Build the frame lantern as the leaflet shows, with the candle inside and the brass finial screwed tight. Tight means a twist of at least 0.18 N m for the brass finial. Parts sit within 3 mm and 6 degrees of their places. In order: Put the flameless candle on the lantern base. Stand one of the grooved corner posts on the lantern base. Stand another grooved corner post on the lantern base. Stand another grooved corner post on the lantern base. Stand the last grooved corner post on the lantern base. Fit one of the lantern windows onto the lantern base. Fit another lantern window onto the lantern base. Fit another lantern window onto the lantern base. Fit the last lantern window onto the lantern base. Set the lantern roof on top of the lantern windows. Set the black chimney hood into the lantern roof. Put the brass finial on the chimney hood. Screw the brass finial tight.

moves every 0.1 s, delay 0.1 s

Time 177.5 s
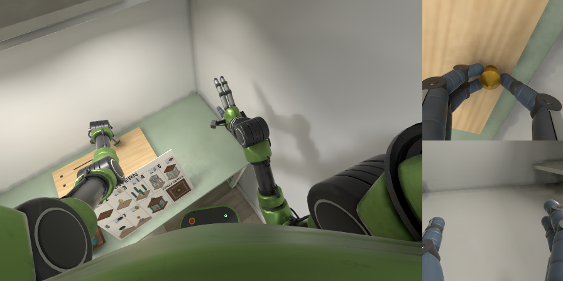C563 R505628363460508591497400507126t500425646i512574647m488574647e557648245 L357727363500600500423500564019t500517645i512480647m488481647e413632286 E492564

Lt500484493i500516494m500515494
Lt500483493
hold
Lt500482492i500517494
Lm500515494
Lm500516494
Lt500481492i500518494
L501498499
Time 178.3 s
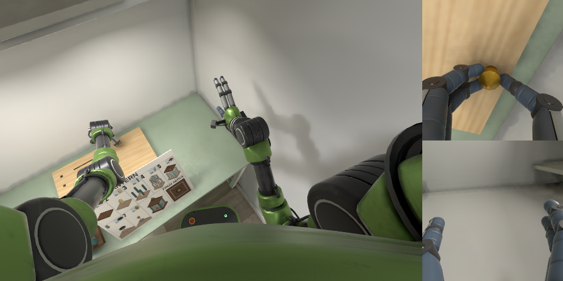C563 R505628363460508591497400507126t500425646i512574647m488574647e557648245 L357727363500600500423500564018t500516644i512480646m488482646e413632286 E492564

Lt500480491i500518493m500517493
Li500519493
L501498499t500479491m500518493
Lt500479490i500520492
Lt500478490
Lm500519492
R501499499 L501498499t500477489i500521492
R501494499e500495501 L501493499e499493502
R501486499e500487501 L501485499e499484502
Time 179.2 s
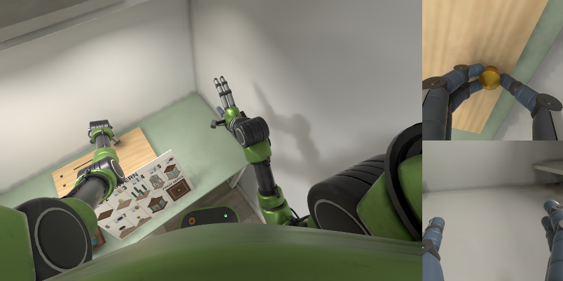C563 R505628363460508591497400507126t500425646i512574647m488574647e557648245 L357726363500600500423500564018t500516644i512481646m488482646e413632286 E492564

R501477499e500478501 L501477499e499476502
R501473498e500473500 L501472499e498471502
R501475498e500475500 L501474499e498473502
R501483498e500482500 L501481499e498480502
R501491499
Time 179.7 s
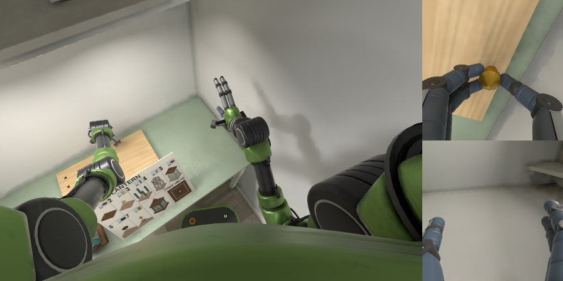C563 R505628363460507591497400507126t500425646i512574647m488574647e557649245 L357726363500600500423500564018t500516644i512481646m488482646e413633286 E492564

hold
hold
hold
hold
L499493487500495500500
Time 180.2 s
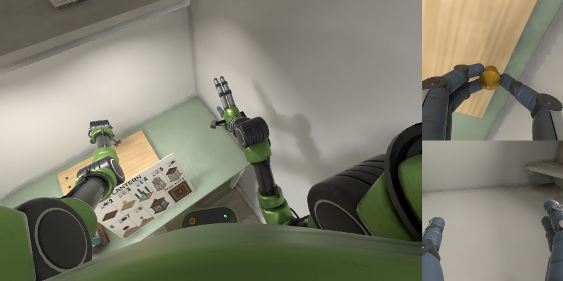C563 R505628363460508591497400507126t500425646i512574647m488574647e557648244 L357726363500600500423500564018t500516644i512481646m488482646e413632286 E492564

L497487474500490500500
L494478454499481499500
L492471439499475499500
L491466427499469499500
L491463421499467500500
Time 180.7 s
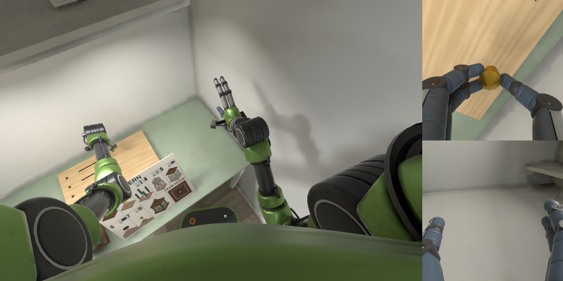C563 R505628363460508591497400507126t500425646i512574647m488574647e557648244 L355720349501600500412501547018t500516644i512481646m488482646e418639275 E492564

L490462418499465500500
L489461417498465500500
L489461417498464499500
L489461417498464499500
L489461417498464499500t500478490i500522491m500520491
